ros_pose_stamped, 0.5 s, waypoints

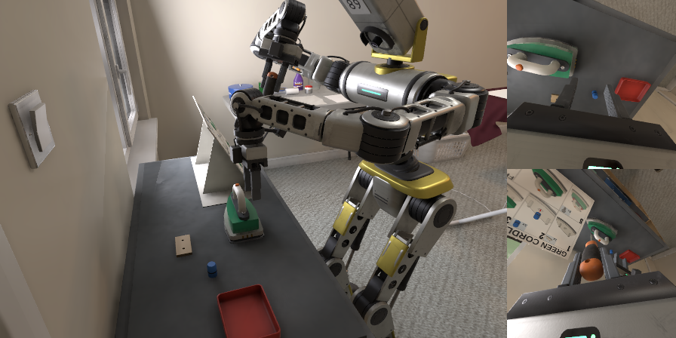R 346 -158 371, 39 8 -92, -59 78 -18, 33. L 513 68 181, 4 11 -99, 12 99 12, 50. Base. Camera 783 717 574, -35 -83 -43, -91 41 -4
right_pose: {position: {x: 0.3464, y: -0.1576, z: 0.3713}, orientation: {x: -0.328, y: 0.922, z: -0.028, w: 0.203}}
right_gripper: {position: 0.0326}
left_pose: {position: {x: 0.5131, y: 0.0678, z: 0.1811}, orientation: {x: 0.062, y: 0.996, z: 0.058, w: 0.017}}
left_gripper: {position: 0.0499}
base: {forward: 0.0000, left: 0.0000, turn_left: 0.000}

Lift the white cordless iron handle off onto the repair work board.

right_pose: {position: {x: 0.3463, y: -0.1576, z: 0.3715}, orientation: {x: -0.328, y: 0.922, z: -0.028, w: 0.203}}
right_gripper: {position: 0.0003}
left_pose: {position: {x: 0.5126, y: 0.0277, z: 0.1838}, orientation: {x: -0.219, y: 0.975, z: 0.016, w: -0.018}}
